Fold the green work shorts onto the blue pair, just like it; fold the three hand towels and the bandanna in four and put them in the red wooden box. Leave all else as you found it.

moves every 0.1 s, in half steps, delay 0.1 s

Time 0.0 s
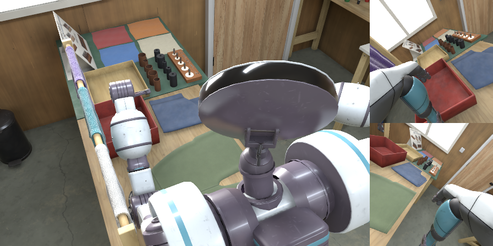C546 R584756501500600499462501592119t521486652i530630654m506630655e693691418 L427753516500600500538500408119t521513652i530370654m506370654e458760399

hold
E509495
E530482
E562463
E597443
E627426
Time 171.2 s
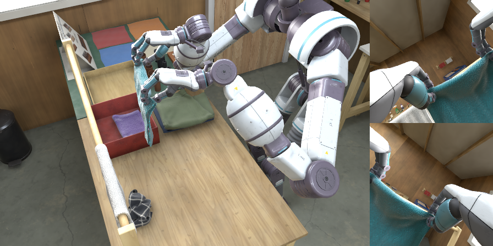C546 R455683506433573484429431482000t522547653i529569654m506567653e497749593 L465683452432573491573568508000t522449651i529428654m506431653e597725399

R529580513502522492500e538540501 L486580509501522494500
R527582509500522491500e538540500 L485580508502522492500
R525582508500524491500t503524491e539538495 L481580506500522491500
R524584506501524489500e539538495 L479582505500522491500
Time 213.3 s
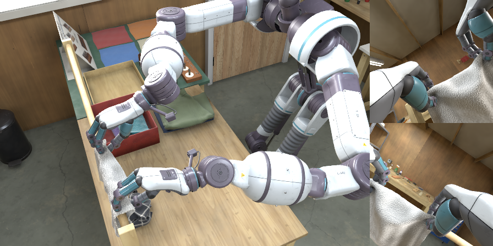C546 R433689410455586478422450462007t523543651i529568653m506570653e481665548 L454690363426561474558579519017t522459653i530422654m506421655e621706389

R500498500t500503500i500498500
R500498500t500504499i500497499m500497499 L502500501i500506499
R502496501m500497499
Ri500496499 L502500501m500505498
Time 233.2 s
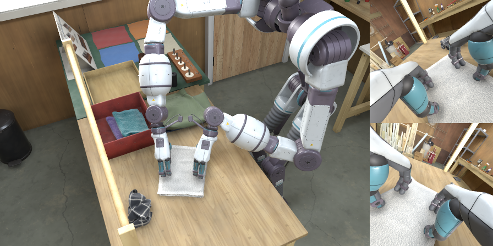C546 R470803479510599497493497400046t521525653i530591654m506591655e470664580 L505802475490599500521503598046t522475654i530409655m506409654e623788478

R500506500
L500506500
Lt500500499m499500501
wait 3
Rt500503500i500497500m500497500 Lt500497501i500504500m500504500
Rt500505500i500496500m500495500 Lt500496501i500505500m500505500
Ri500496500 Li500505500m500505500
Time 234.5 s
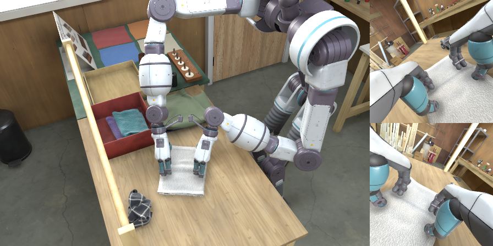C546 R470804479510599497493498400034t521529653i530584654m506583654e470664579 L506803475490599500521503598032t522470654i530418655m506417654e623788478

Rt500505500i500496500m500495500 Lt499494500i500506500m500505501
R500508500t500505500i500496500m500495500 Lt500494499i500506499m500504500
Rt500505500i500496500m500495500 Lt500493499i500506499m500505500
R500506500t500506500i500496500m500495500 Li500505500m500505500
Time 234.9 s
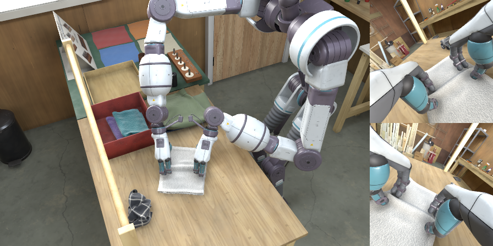C546 R470804479510599497493498400026t521533654i530580654m506578654e470664579 L506802475490599500521503598022t522464653i530424654m506422654e623788478

Rt500506500i500496500m500495500 Lt500495500i500504500m500505500
Rt500506499i500495500m500495500 Lt500496500i500505500m500505500
Rt500507499i500495500m500495500 Lt500495500i500505500m500505500
Ri500495500m500495500 Lt500494500i500505500m500505500
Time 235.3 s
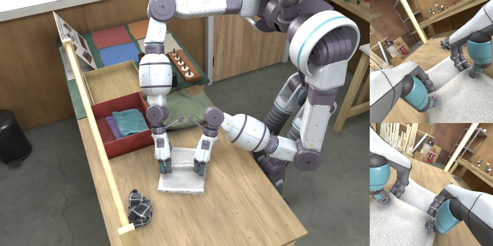C546 R471803479510599497493497400015t522539653i530575655m506572655e470664579 L506802475490599499521503598013t522461654i530429655m506426655e623788478

Rt500505500i500495500m500495500 Lt500494500i500506500m500500499
Rt500505500i500495500m500495500 Lt499498499i500507499m500499499
Rt500506500i500494500m500494500 Li500508499
Rt500502500i500494500m500499500 Lt500491498i500506498m500502500
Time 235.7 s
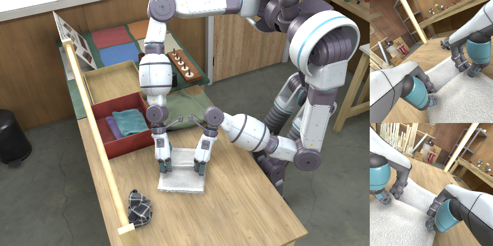C546 R471803479510599497493497400006t522541654i530569655m506567655e470664580 L506802475490599500521503598009t522460654i530434656m506427654e623788478

Rt500501499i500493499m500500499 Lt501480495i500511496m500505499
Rt500506499i500495499m500497499 Lt502471490i499516492m500508497
Rt501516496i500492497m500494498 Lt502471489i499519492m500508497
Rt502525492i499486494m501491497 Lt502471489
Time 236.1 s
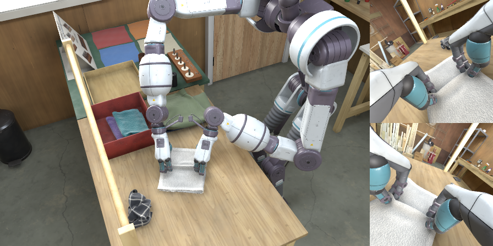C546 R471803479510599497493497400004t522542654i530566655m505566655e470664580 L506803475490599500521502598004t522456653i531433655m506430653e623788478

Rt503531488i499482491m501490495
Ri499482492 L498506499m501506497
Lm501507497
hold
hold
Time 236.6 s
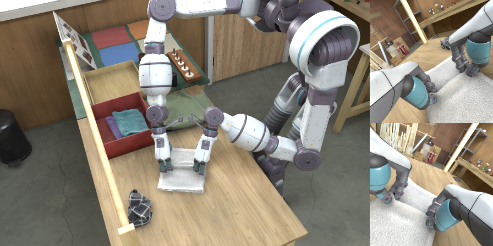C546 R470803479510599496493497400000t523544654i532565655m506565654e470664580 L505803475490599500521502598003t522456654i533434655m506431653e623788478

hold
hold
hold
hold
R499508502
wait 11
R500494500499498497500 L498494499499500502500
R500478500 L498478499496502503500
R499456502495498497500 L496456500494502504500
R503440504492498498500m501491496 L497440501493504505500
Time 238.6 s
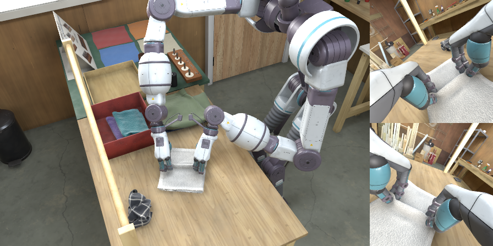C546 R471799479511599495494496400000t523545654i532565655m506564654e470661581 L505798474488599498521505598002t522455654i533434656m506431653e622788478

R503434508489502499500 L497434505491506504500e481502515
R502434510488506501500 L499434506489506503500e480504521
R500434513487506503500 L497436505488506501500e475502510
R499436515487506503500 L498436504487508503500e472496488
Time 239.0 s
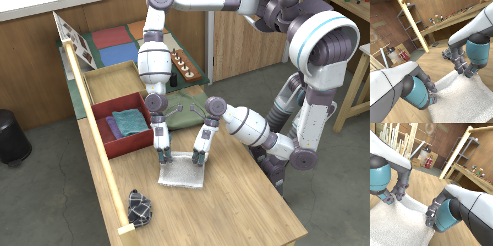C546 R471786481510599487492488401000t523545654i532565655m506564655e469656594 L505785475485599491525512596002t523455653i533434656m506431653e618788480

R500440513488506501500 L498442504488508501500e472494481
R500450513490506502500 L500448504488506501500
R499458511492504503500 L498458504491504500500
R499472511494502499500 L501472503496502500500
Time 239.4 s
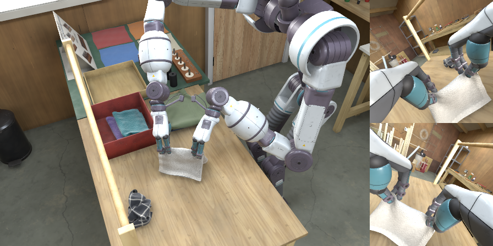C546 R471775483508598480488481403000t523545653i532565655m506564655e469655607 L504774476484597484529520594002t523455653i533434656m506431653e612787477

R500486504496502498500 L499486502497502501500
hold
R500502500
hold
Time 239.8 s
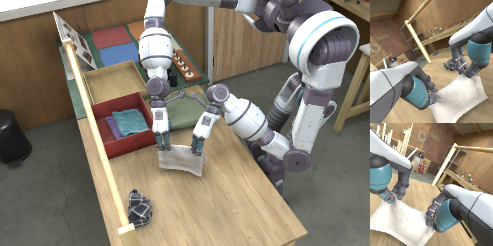C546 R471773483508597478487479403000t523545653i532565655m506564655e469655610 L504772476484597483530521593002t523455653i533434656m506431653e611787476

L502500501
hold
hold
R500502500 L502500501
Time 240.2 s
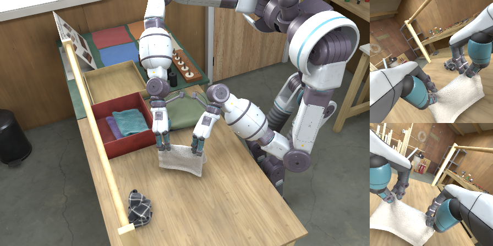C546 R470773483508597478487479403000t523545653i532565655m506564655e469655610 L504772476483597483530521593002t523455653i533434656m506431653e611787476

hold
hold
hold
hold
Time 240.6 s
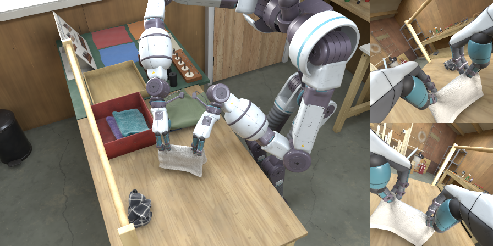C546 R470773483508597478487479403000t523545653i532565655m506564655e469655610 L504772476484597483530521593002t523455653i533434656m506431653e612787476

hold
hold
hold
hold
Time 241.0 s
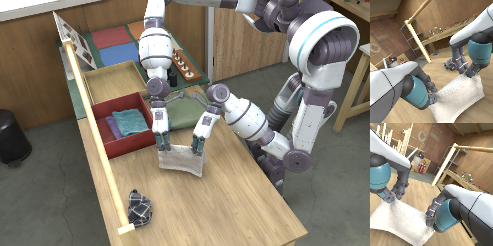C546 R470773483508597478487479403000t523545653i533565655m506564655e469655610 L504772476484597483530521593002t523455653i533434656m506431653e612787476

hold
hold
hold
hold
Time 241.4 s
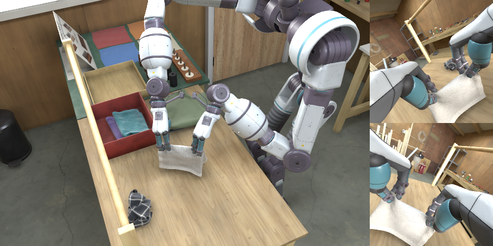C546 R470773483508597478487479403000t523545653i533565655m506564655e469655610 L504772476484597483530521593002t523455653i533434656m506431653e612787476

hold
hold
hold
hold
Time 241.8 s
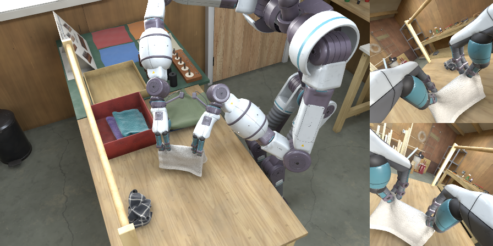C546 R470773483508597478487479403000t523545653i532565655m506564655e469655610 L504772476484597483530521593002t523455653i533434656m506431653e612787476

hold
hold
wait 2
R500488513499504502500 L498488508498504499500
R500474531496510503500 L495474518497510501500
